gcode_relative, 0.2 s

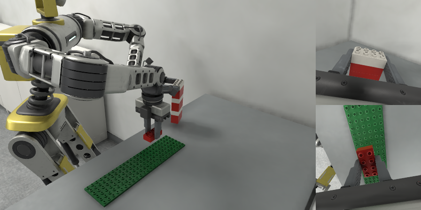R 403 -185 96, 0 0 -100, 78 -63 0, 30. L 503 25 184, 94 -35 0, -35 -94 0, 63. Base. Camera 410 -897 570, 1 89 -46, 100 -1 1

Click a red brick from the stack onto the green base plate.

T1 G91 G1 X-5.7 Y-12.8 Z-34.5 A0.1 B0.0 C-2.0 S0.0
T2 G91 G1 X0.0 Y0.0 Z0.0 A0.0 B0.0 C0.0 S53.0
